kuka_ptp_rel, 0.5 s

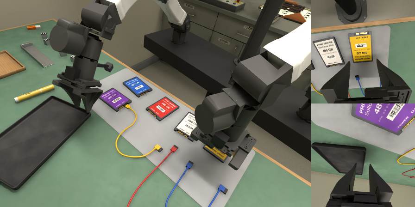R joints 14 52 61 34 86 -8, 616 -150 55, 52 21 -83, -40 92 -2, 36. L joints 17 28 98 53 89 24, 376 183 48, -1 -1 -100, -12 99 -1, 75. Camera 750 266 477, -52 -50 -69, -75 65 10

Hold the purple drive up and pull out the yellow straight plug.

R: PTP_REL {A1 0.00, A2 1.06, A3 -0.33, A4 -1.53, A5 -0.59, A6 -0.01}
L: PTP_REL {A1 0.00, A2 0.35, A3 1.02, A4 -1.04, A5 0.00, A6 -0.07}
